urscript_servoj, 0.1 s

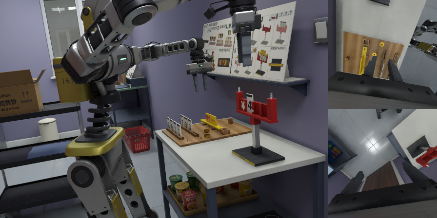R joints 122 34 -110 71 -65 98 -146, 516 -230 407, 0 0 -100, 0 100 0, 110. L joints 94 81 -89 116 95 -89 151, 370 348 254, 4 -8 -100, -90 -44 0, 33. Torso joints 464. Base. Camera 433 -1058 465, -17 96 -20, 98 15 -11
servoj([2.1296, 0.6005, -1.9121, 1.2466, -1.1374, 1.7088, -2.5440]) # right
rq_move(0) # right
servoj([1.6359, 1.4184, -1.5589, 2.0273, 1.6573, -1.5557, 2.6323]) # left
rq_move(179) # left
set_torso([0.464])
set_base([0.000, 0.000, 0.0000])

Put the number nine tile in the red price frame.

servoj([1.5705, 1.5695, -1.5888, 2.0630, 1.6154, -1.4853, 2.5115]) # left
set_base([0.000, 0.000, -0.0001])
